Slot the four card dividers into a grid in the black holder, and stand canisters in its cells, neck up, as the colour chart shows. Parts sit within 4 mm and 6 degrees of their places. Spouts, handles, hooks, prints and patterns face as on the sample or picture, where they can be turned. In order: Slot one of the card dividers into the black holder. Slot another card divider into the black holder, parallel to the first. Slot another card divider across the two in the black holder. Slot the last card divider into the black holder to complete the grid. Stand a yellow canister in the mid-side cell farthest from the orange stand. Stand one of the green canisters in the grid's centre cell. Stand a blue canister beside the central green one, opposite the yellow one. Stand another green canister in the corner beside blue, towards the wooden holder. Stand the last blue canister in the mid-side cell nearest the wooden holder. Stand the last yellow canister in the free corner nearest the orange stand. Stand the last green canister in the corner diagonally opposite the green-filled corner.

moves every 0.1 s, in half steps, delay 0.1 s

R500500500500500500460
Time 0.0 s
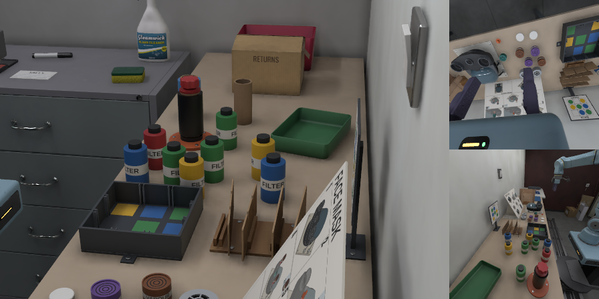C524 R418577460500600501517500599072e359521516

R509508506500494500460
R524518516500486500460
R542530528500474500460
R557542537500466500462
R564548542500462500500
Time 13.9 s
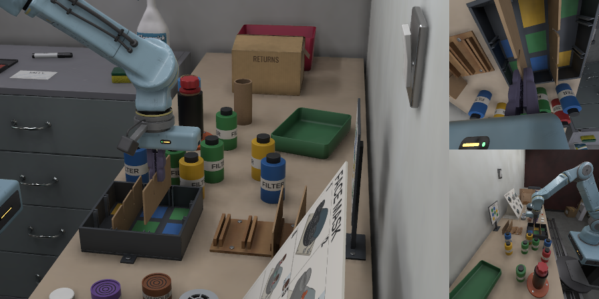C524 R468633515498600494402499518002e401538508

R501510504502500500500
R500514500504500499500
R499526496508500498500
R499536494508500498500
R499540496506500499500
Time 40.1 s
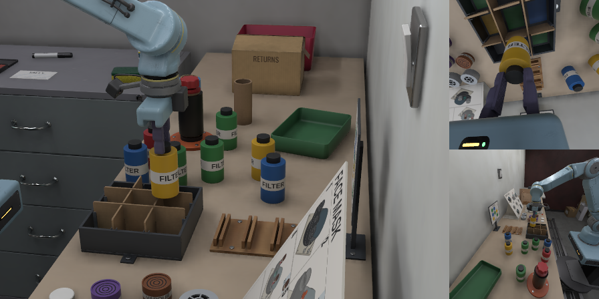C524 R470617516500600500518500598026e397534518

R446500448
R464500464
R482500481
hold
hold
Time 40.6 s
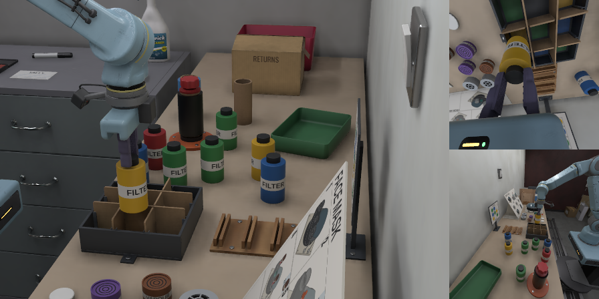C524 R460617505500600500518499598026e387529516

hold
R500512500
R498530500
R498552500
R500564502
R500562502
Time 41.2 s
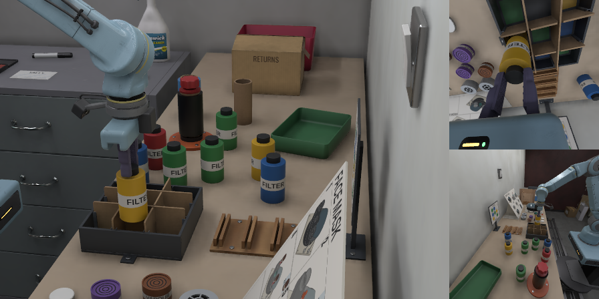C524 R459625506500600500518500598026e391531514

R500552500
R500536500
R500524500
R500510500
hold
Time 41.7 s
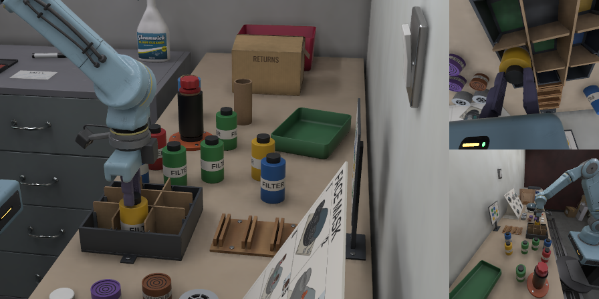C524 R459636506500600500518500598026e395534513

R500502500
hold
R500504500498500500513
hold
hold
hold
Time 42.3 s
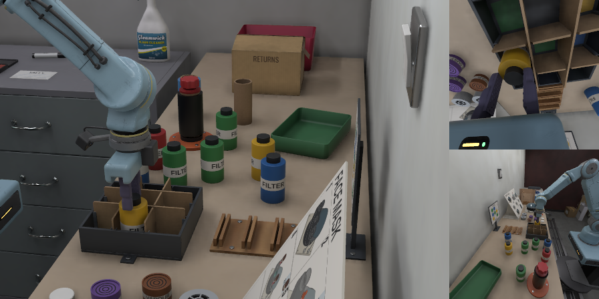C524 R459637506500600500518500598039e396534513

R500496500
R500480502
R501466504
R502462510
R504466522
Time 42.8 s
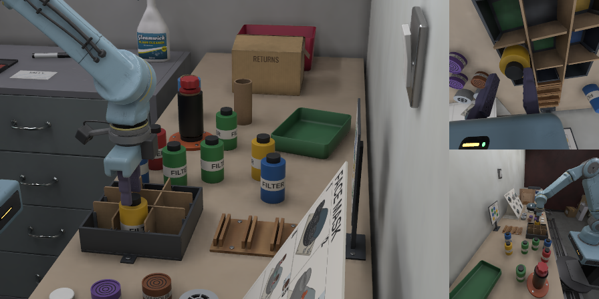C524 R460633506500600499518500598039e394533514

R512476551
R518488578
R522496596
R523498602
R525500603
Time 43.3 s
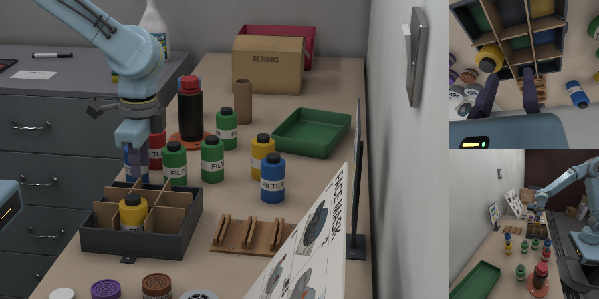C524 R463627521500600499518501598039e394532521

R525500601
R523500602502500500500
R522500600e527516531
R522502600
R522506596
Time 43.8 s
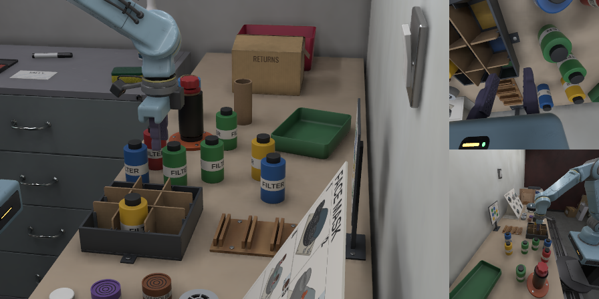C524 R469627549500600500518500598039e401535531

R517514574
R511518543
R506512517
R501504506
hold
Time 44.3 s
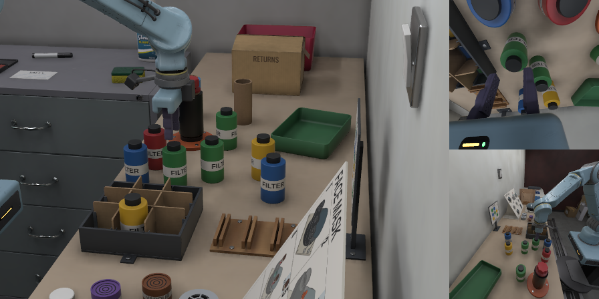C524 R473630565500600500518500598039e407539538

hold
R502516498500498500500
R502530498
R501534494
R498530492
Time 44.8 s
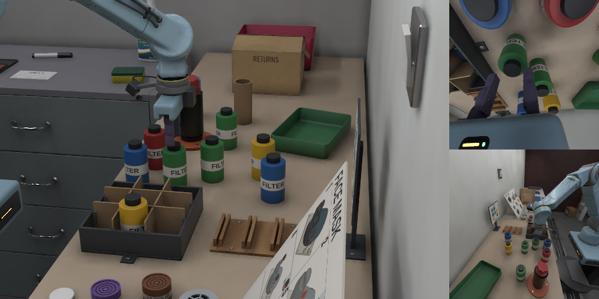C524 R473635565500600500517500599039e409541538

R499518494
hold
hold
R500500500500500500461
hold
hold
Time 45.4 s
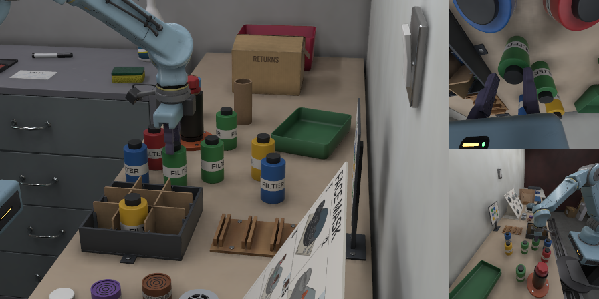C524 R473637564500600500517500599037e410542538

hold
hold
hold
R500496500
R500478500
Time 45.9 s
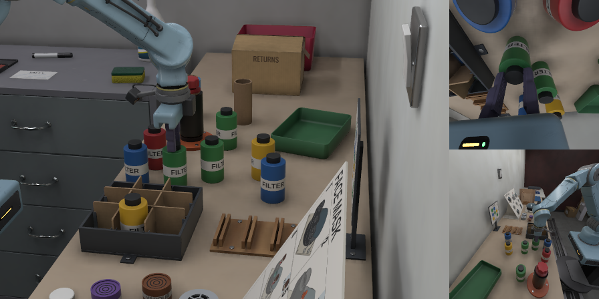C524 R473638564500600500517500599026e410542538

R499456496
R496428480
R490414461
R482428432
R477452409
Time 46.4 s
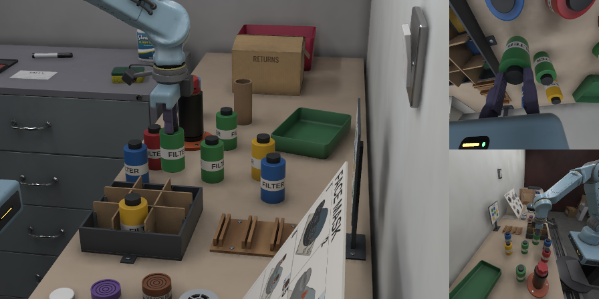C524 R472622559500600500517500599026e400535534

R475478395
R474494393
R474500393
R474500393
R479498417
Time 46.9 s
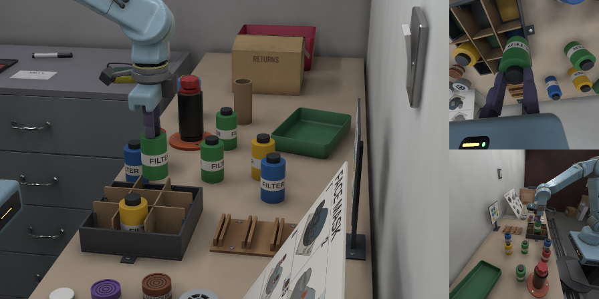C524 R466618533500600500517500599026e392530525

R486500444
R492500471
hold
hold
hold
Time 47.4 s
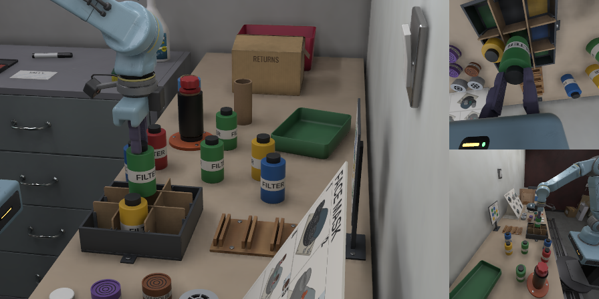C524 R462618520500600500517500599026e389529521

R500512500
R498530500
R500550500
R500564502
R500564502
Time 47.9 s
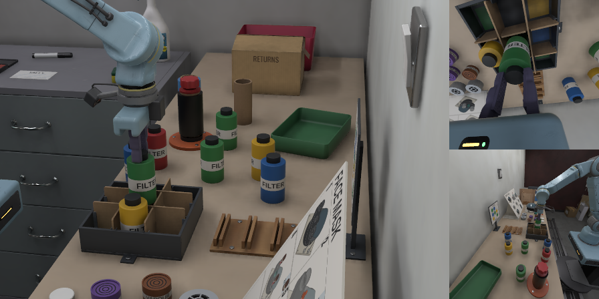C524 R462623520500600500517500599026e392531521

R500550500
R500534498
R500522500e510508490
R498510500
hold
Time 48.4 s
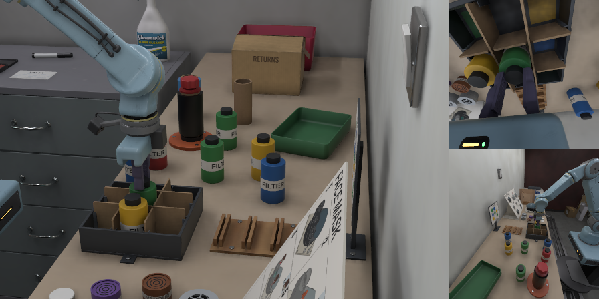C524 R462636520500600500517500599026e398534519

R500500500
hold
R500500500500500500512
hold
hold
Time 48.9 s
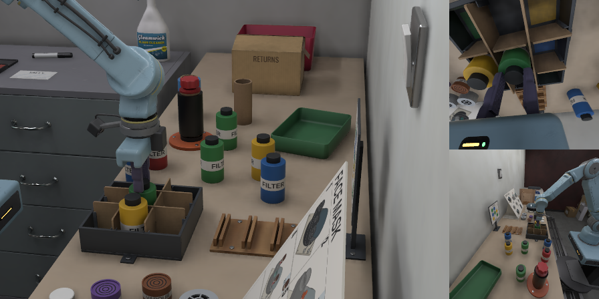C524 R462636520500600500517500599039e398534518

hold
R500498500
R500484502
R501468504
R500462508
R498468519
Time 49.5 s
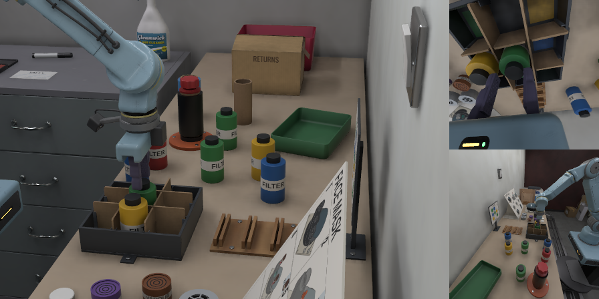C524 R462632520500600500517500599039e395533519

R491480547
R485492575
R482500593
R481504598
R482506600
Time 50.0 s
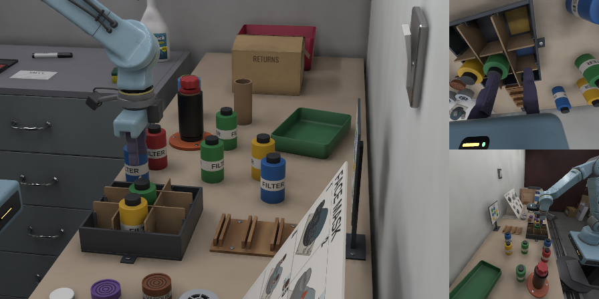C524 R459628538500600500517500599039e392530528

R482506600
R481506598
R481506596
R485504575
R492502549
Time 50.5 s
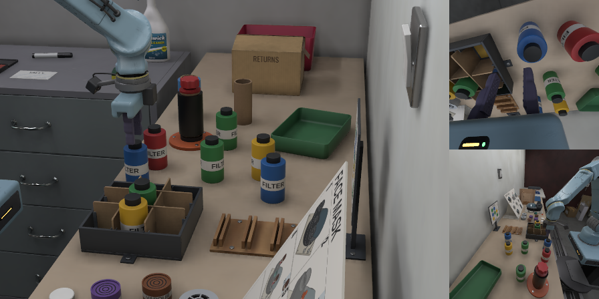C524 R453630564500600500517500599039e393531538

R497502523
hold
hold
hold
R502514498
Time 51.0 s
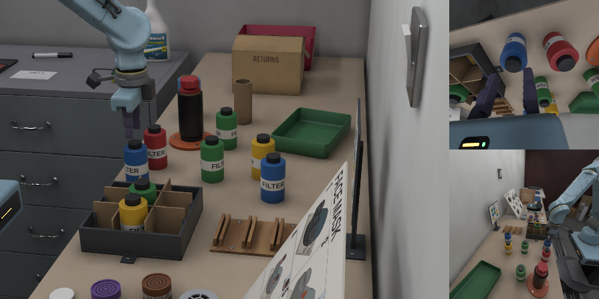C524 R453630568500600500517500599039e393531539

R502528498
R501534496
R499530494
R499520494
hold
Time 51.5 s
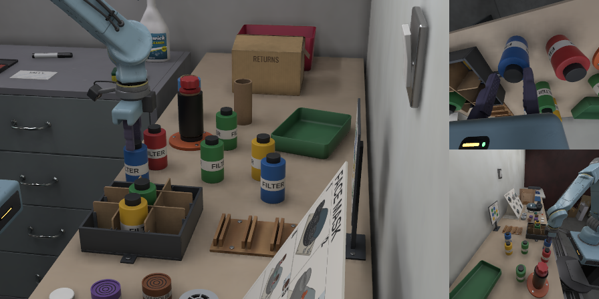C524 R453637567500600500517500599039e397533539

hold
hold
R500500500500500500461
hold
hold
hold
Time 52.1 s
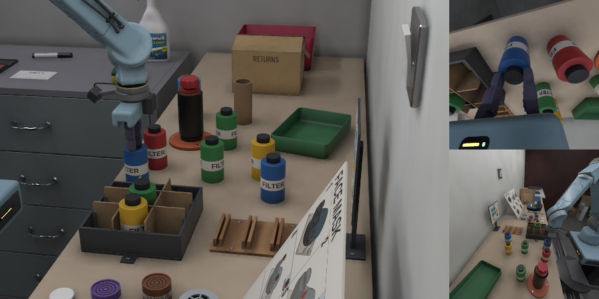C524 R453637567500600500517500599027e397533539

hold
hold
R500488500
R502466500
R504440489
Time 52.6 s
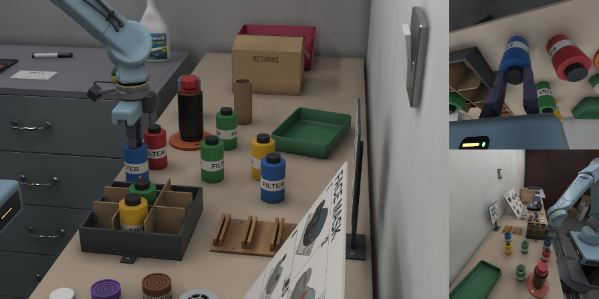C524 R453634567500600500517500599026e395532539

R510418469
R519418443
R528442419
R535470401
R536490395
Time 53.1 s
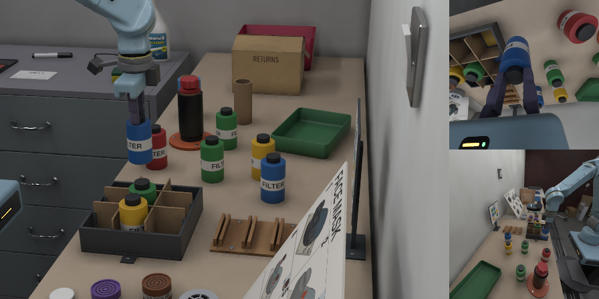C524 R459618550500600500517500599026e389528532

R532498406
R526500427
R516500458
R507500482
hold
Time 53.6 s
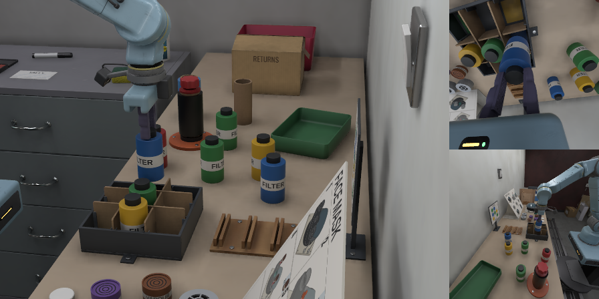C524 R465617534500600500517500599026e391530526

hold
hold
R498514502
R498530502
R500550500
R500564500
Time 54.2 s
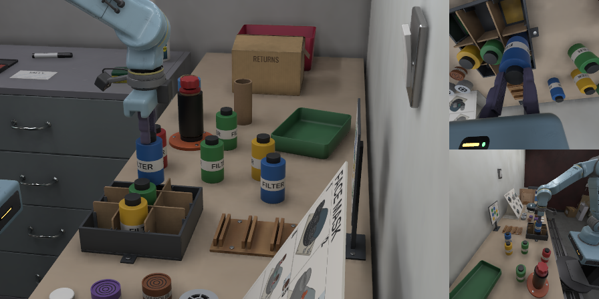C524 R464621534500600500517500599026e393531526

R500562500
R498552500
R500534500e519510492
R500524500e515508493
R500510500e505504497
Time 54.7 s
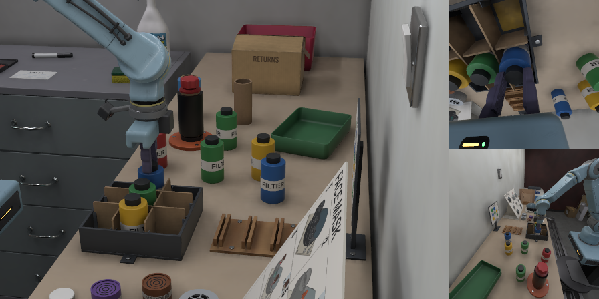C524 R464635534500600500517500599026e399535525

hold
R500500500
hold
R500500500500500500513
hold
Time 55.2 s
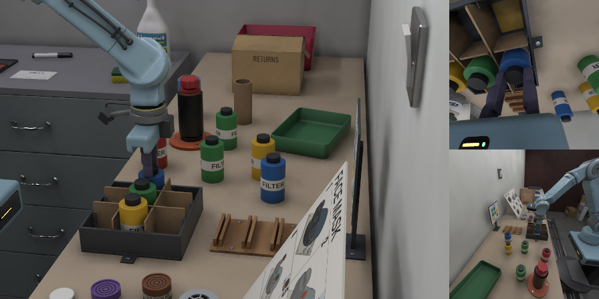C524 R464636534500600500517500599026e400535525

hold
hold
R500498500
R500484502
R501468504
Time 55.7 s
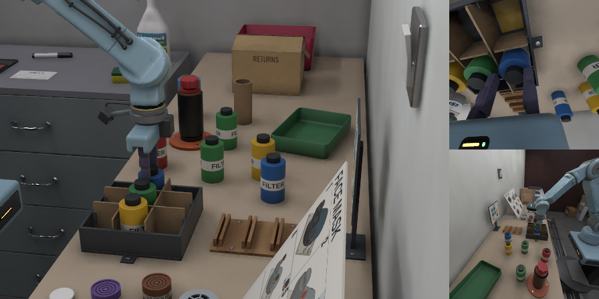C524 R464636534500600500517500599039e400535525

R504462507
R511466514
R528478537
R545488560
R556494574
